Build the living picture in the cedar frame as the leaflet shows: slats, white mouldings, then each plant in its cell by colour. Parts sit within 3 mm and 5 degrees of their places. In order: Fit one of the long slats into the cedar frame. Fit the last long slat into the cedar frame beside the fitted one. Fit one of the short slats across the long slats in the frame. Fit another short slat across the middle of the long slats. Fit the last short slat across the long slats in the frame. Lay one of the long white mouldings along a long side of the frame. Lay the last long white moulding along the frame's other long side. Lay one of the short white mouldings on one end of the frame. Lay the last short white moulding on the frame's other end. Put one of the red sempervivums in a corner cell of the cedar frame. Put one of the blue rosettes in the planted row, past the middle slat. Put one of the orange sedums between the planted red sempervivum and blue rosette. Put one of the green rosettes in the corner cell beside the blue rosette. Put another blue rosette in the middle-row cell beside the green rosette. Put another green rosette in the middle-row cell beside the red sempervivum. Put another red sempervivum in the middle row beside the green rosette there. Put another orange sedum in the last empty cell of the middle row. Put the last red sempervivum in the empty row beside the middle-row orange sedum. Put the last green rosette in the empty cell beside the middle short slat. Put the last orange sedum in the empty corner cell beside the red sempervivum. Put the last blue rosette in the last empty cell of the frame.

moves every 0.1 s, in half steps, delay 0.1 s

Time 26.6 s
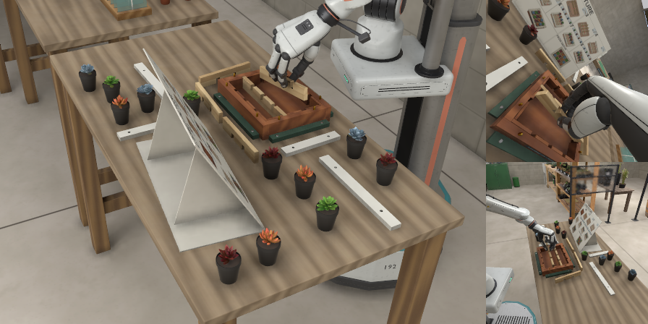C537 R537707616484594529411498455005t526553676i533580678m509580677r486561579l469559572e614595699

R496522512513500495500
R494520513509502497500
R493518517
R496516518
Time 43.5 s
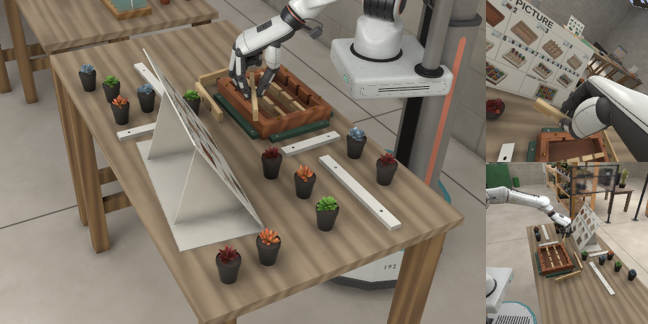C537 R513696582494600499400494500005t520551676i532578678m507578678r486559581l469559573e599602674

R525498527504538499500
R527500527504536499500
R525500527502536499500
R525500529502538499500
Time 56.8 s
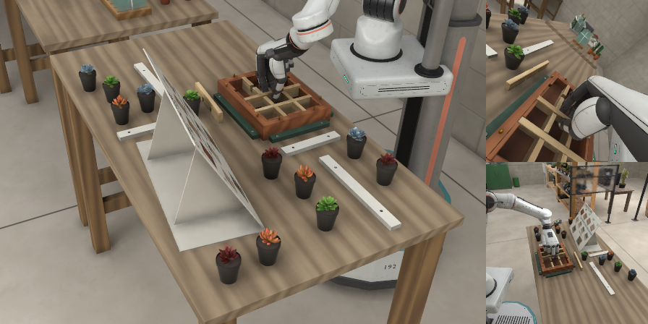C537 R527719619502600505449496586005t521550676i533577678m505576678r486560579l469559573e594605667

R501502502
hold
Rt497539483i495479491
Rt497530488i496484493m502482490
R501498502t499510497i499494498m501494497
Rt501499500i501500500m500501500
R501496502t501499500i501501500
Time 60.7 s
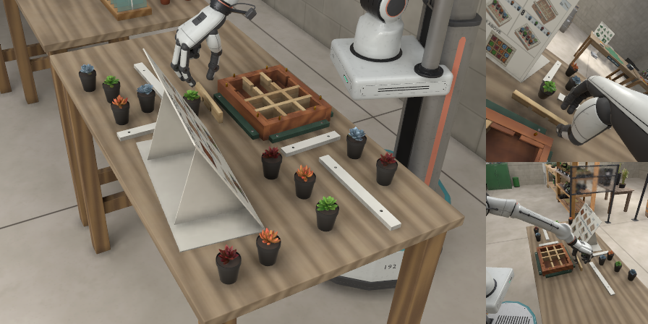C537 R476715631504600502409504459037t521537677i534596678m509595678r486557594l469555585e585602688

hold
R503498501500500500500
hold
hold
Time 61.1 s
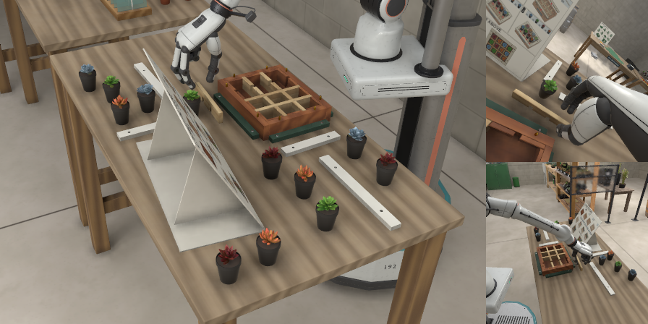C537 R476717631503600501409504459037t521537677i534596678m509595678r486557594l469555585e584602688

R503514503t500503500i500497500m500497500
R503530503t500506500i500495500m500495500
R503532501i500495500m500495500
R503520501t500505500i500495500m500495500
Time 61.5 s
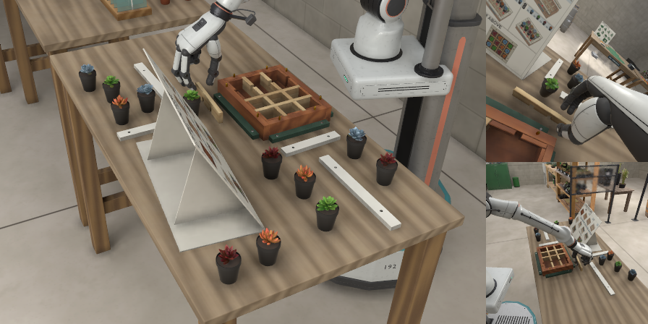C537 R476720631504600502409504459032t522540677i534593678m509593678r486557594l469555585e583603687

R503510501t500504500i500495500m500495500
Rt500504500i500495500m500495500
Rt500505500i500495500m500495500
Rt500505500i500495500m500495500
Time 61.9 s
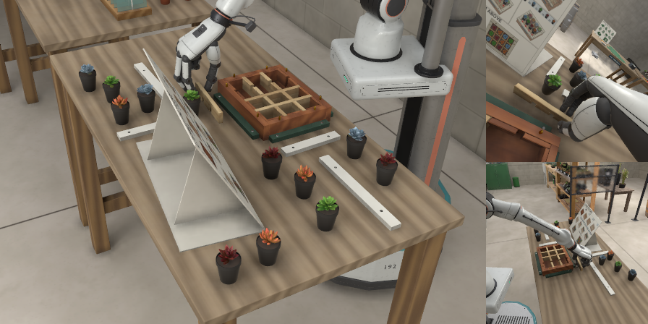C537 R476724631504600502409504459019t522546677i534587678m509586678r486557594l469555585e582603687

Rt500505500i500495500m500495500
Rt500505500i500494500m500495500
Rt499500500i500494500m500498500
Rt500508497i499496498m500497498l501500499
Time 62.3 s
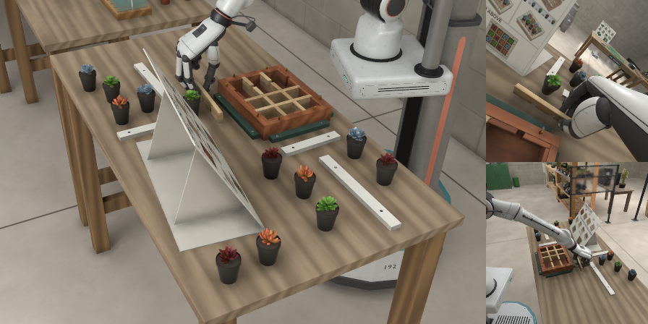C537 R476723631504600502409504459010t522550677i534581679m509581678r486557594l469555585e582603687

R503496503t502524492i498491496m499490495r500500497l501501497
R503484503t504538484i497485493m499484491r500500496l501501496
R503466503500502500500t505540482i496482492m498482490r500500496
R510444503500506500500i496480492m498480490r500500496l501501496
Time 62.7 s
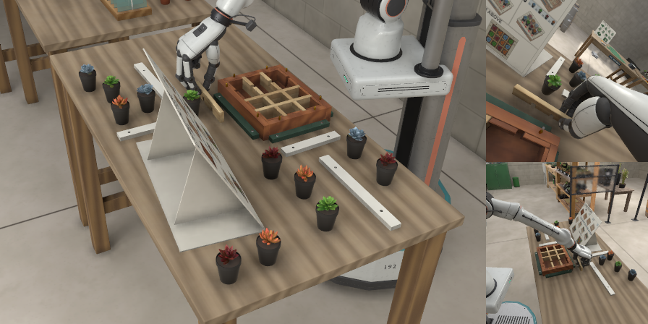C537 R477722631504600502409504459006t522553676i534580678m509580678r486557591l470556582e582603687

R518432502500512500500r500500496
R525434504500516500500t505538483r500500496l500501497
R527446505500520500500r500501496l500500497
R532452506500522500500
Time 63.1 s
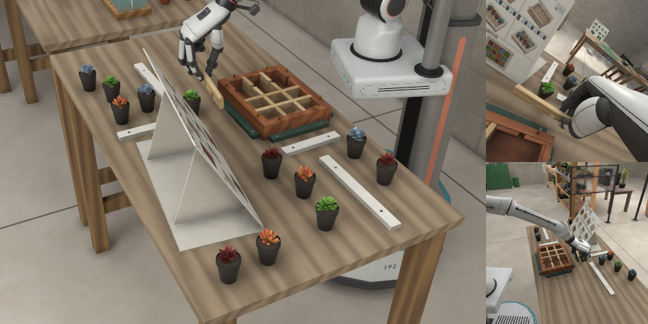C537 R480710631503600501406503467005t521553676i534580678m508580678r486557586l470557578e590600690

R536458506500524500500r499501496l500501497
R538464505500526500500
R538472505502528499500r499501497l500501497
R540482505502530499500
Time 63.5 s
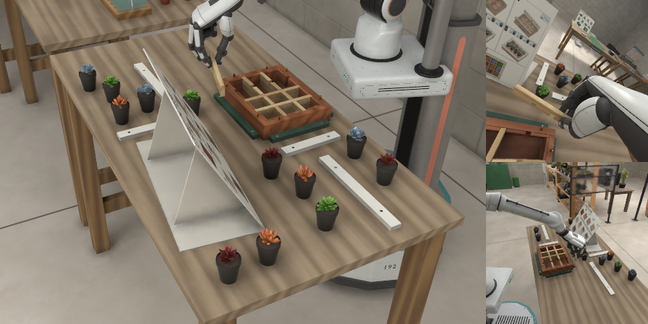C537 R486701632502600500401502484005t521553676i535579678m508580678r486558582l469558574e599597693

R543488506503530501500i495480491r500502498l500501498
R545494507503532501500
R550498508500536500500
R551500507500536500500
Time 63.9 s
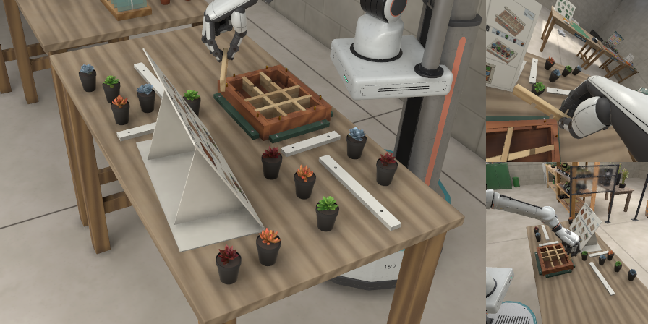C537 R495697634501600500400501508005t521553676i534579678m508580678r486560580l469559572e605596695

R551502507502536499500
R550502508502538499500
R551504507502538499500
R551504507502538499500
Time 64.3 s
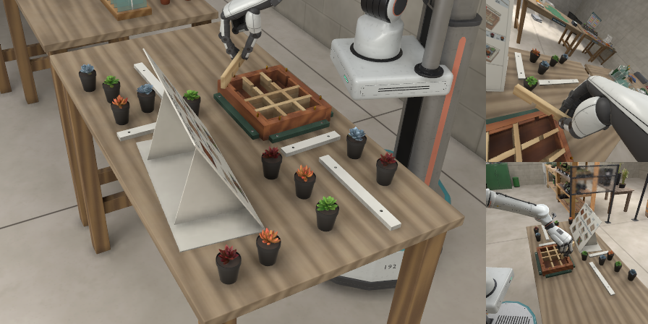C537 R506697635499600500406499535005t521553676i534580678m508580678r486560579l469559572e608595696

R551504507502538499500
R551504507503538497500
R550504508503536497500
R550504508502536499500
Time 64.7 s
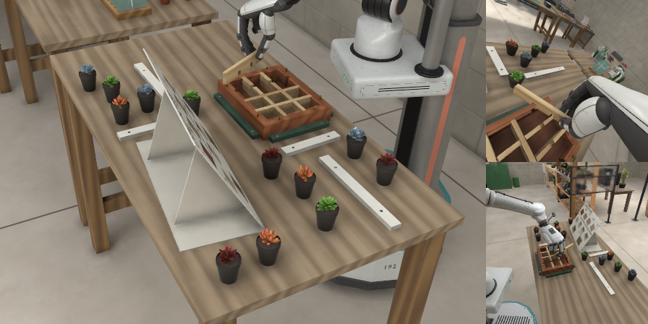C537 R516698637498600501420498560005t521553676i534580678m508580678r486560579l469559572e609595694

R551504507502538499500
R551506507503538497500
R550512508503536497500
R541528507501530497500
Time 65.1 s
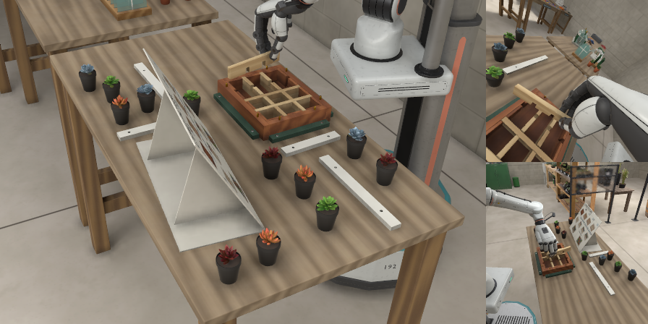C537 R527698638497600503440496580005t521553676i534580678m508580678r486560579l469559572e608596691

R527540505501522497500
R516538503501512497500
R507524502
R503510503
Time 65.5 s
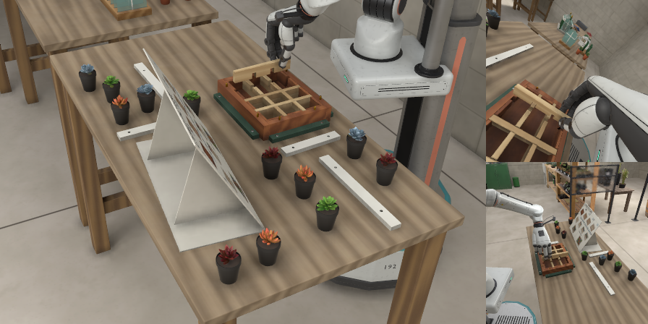C537 R533705639498600504454495589005t521553676i534580678m508580678r486560579l469559572e605597687

hold
hold
hold
R500506500499500503500
R500514500
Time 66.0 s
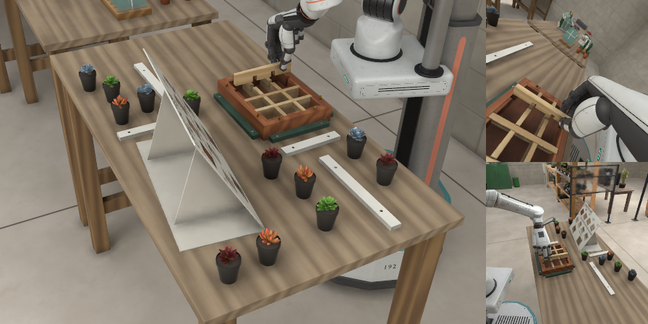C537 R534707639499600504454496589005t521553676i534580678m508580678r486560579l469559572e605597686

R500516500
R498512501498500501500
R498510501
R501508502
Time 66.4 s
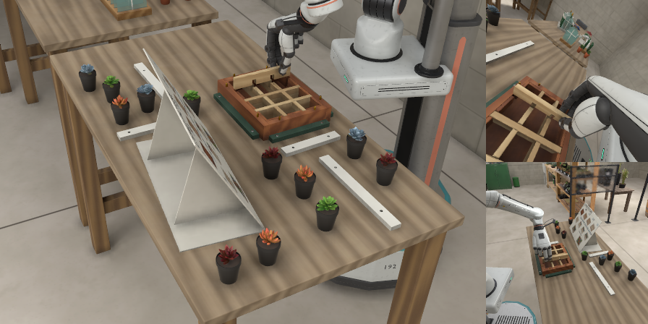C537 R533710639497600504454496589005t521553676i534580678m508580678r486560579l469559572e604597685

R501506502
R503504503
R504502505
R506502504i495479491r500501500
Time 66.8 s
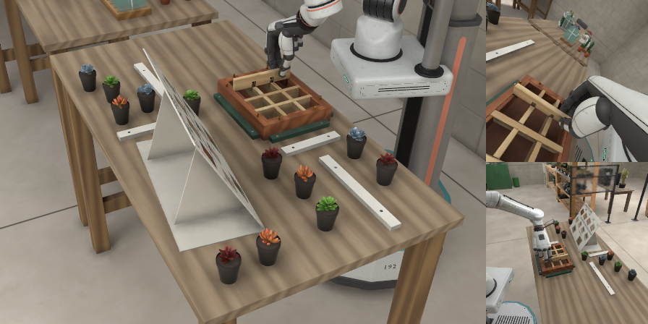C537 R533712639497600503454496589005t521553676i534579678m508580678r486560579l469559572e604597685

R503502503
R501504502
hold
hold
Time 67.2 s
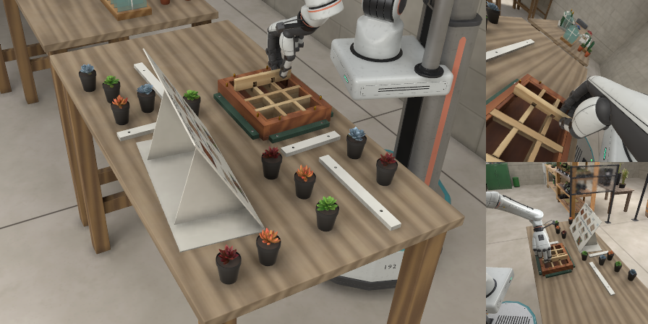C537 R534713639497600503454496589005t521553676i532580678m508580678r486561580l469559572e604597685

hold
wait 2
R499500503
hold
hold
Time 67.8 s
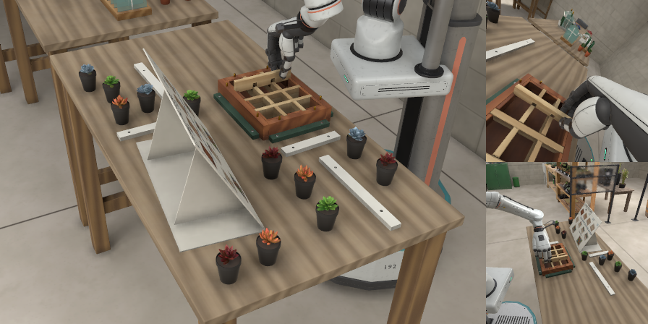C537 R533713639497600503454496589005t521553676i531580678m508580678r486561580l469559572e604597684

hold
R501506502
R501516502501500502500
R500526500
R500528500
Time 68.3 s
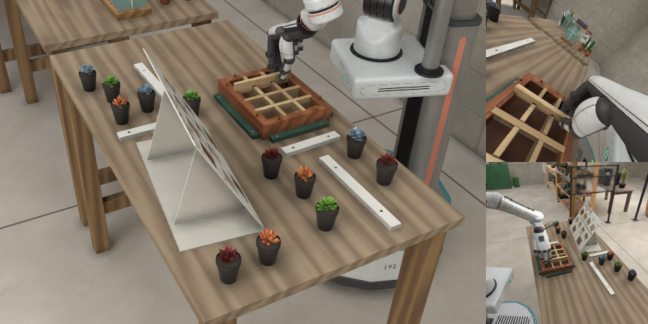C537 R533716639497600504454495589005t521553676i531580678m508580678r486561580l469559572e603598683

R501522502500500500500
R501514502
R501506502
hold
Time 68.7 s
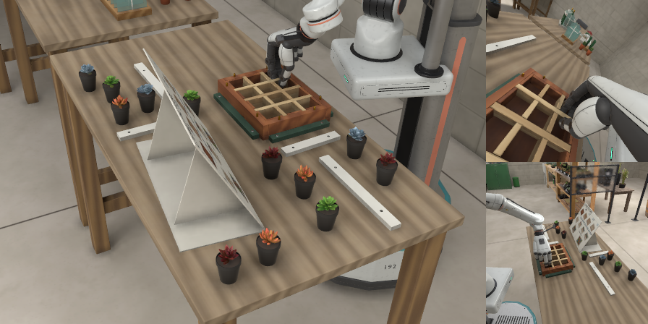C537 R533720639497600504454495589005t521553676i531580678m507580678r486561580l469559572e602599681

Rt505537484
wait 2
R499500504499500498500
R499502504
R499502504499502498500
R499504503501502497500
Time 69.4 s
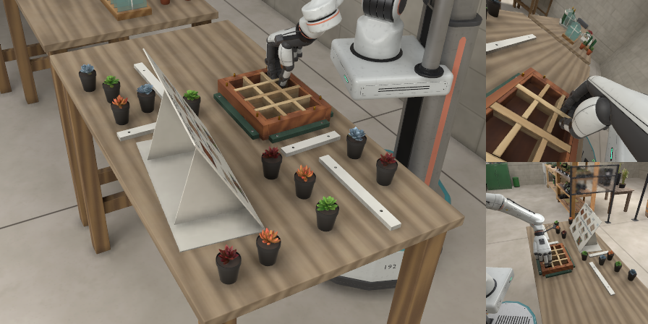C537 R533720639497600504454496589005t520553676i531580678m507580678r486561580l469559572e601599681

hold
R501504502499500498500
R501504504
hold
